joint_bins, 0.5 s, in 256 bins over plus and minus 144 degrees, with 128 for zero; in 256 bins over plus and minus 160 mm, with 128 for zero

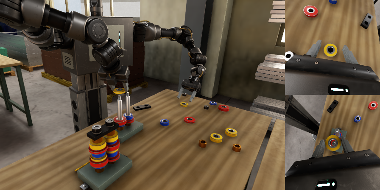R joints 115 35 -117 126 -37 27 -115, 368 -104 230, -31 48 -82, 84 55 0, 51. L joints 79 82 -116 107 -30 30 -146, 370 388 49, 11 -74 -67, -99 -15 0, 70. Torso joints 757. Base. Camera 1010 -574 518, -67 64 -37, 68 73 2

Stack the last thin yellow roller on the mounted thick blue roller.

128 128 128 128 128 128 128 96 128 128 128 128 128 128 128 163 128 128 128 128
